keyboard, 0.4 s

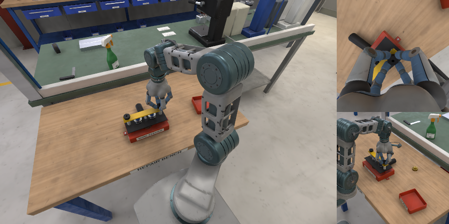R -44 550 511, 0 100 0, 37 0 -93, 22, tips 0 -20 156, 21 0 156, 0 21 156, -21 0 157. Base. Camera 689, 0 76 65, 100 0 0

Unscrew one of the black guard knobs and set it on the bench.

> f2 q3 x14 thumb 0 -20 14 index 28 0 25 middle 0 30 25 ring -31 0 26
